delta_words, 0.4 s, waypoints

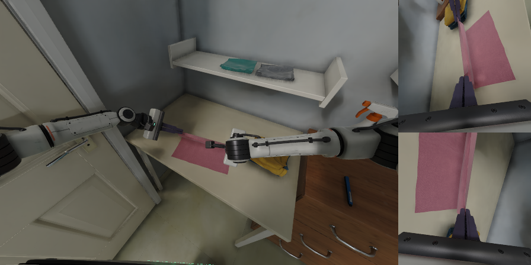R 149 483 385, 17 75 64, 26 -66 70, 2. L -98 478 475, 69 64 34, -26 66 -71, 2. Base. Head 3 46. Camera 1374, 0 72 70, 100 0 0

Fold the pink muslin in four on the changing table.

R left 9 down 17 near 26 tipnear 1 close 2 L left 11 down 17 near 26 tipnear 1 close 2 E500500
